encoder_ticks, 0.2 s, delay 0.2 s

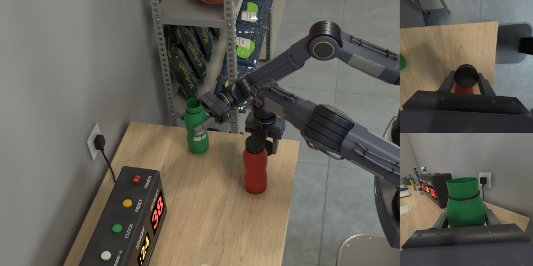R joints -9 69 -22 64 117 55 43, 758 -25 133, 66 74 -11, 75 -66 0, 68. L joints -9 56 29 78 -45 68 134, 519 -5 82, 0 0 -100, -99 15 0, 52. Torso joints 541. Camera 353 1129 1305, 22 -67 -71, -97 -23 -8
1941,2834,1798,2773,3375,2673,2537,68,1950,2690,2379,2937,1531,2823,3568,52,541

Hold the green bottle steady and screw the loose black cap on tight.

1935,2713,1794,3044,3372,2783,2395,59,1878,2640,2410,2779,1587,3018,3544,43,541
